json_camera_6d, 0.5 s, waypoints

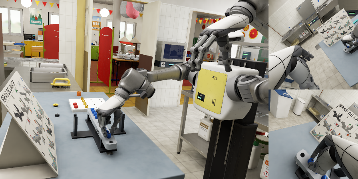R -101 169 840, -8 97 23, -78 8 -62, 4, tips 16 36 134, 17 64 136, 7 48 67, -11 47 60. L 211 -64 599, -9 97 23, 92 -1 38, 104, tips 9 10 133, 25 -112 135, 7 -113 135, -11 -113 131. Base. Camera 440, 9 -97 -23
{"right": {"position": [-0.101, 0.169, 0.840], "rotation": [0.616, 0.231, -0.753, -0.784, 0.080, -0.616], "gripper": 0.004, "thumb": [0.016, 0.036, 0.134], "index": [0.017, 0.064, 0.136], "middle": [0.007, 0.048, 0.067], "ring": [-0.011, 0.047, 0.060]}, "left": {"position": [0.211, -0.064, 0.599], "rotation": [-0.375, -0.243, 0.894, 0.923, -0.009, 0.385], "gripper": 0.104, "thumb": [0.009, 0.010, 0.133], "index": [0.025, -0.112, 0.135], "middle": [0.007, -0.113, 0.135], "ring": [-0.011, -0.113, 0.131]}, "base": [0.000, 0.000, 0.000]}

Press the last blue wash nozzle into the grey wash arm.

{"right": {"position": [-0.101, 0.173, 0.842], "rotation": [0.616, 0.230, -0.754, -0.784, 0.078, -0.616], "gripper": 0.000, "thumb": [0.025, 0.056, 0.127], "index": [0.021, 0.042, 0.127], "middle": [0.007, 0.048, 0.068], "ring": [-0.012, 0.047, 0.060]}, "left": {"position": [0.210, -0.064, 0.598], "rotation": [-0.375, -0.243, 0.895, 0.923, -0.009, 0.385], "gripper": 0.104, "thumb": [0.009, 0.010, 0.133], "index": [0.025, -0.112, 0.135], "middle": [0.007, -0.113, 0.135], "ring": [-0.011, -0.113, 0.131]}, "base": [0.000, 0.000, 0.000]}
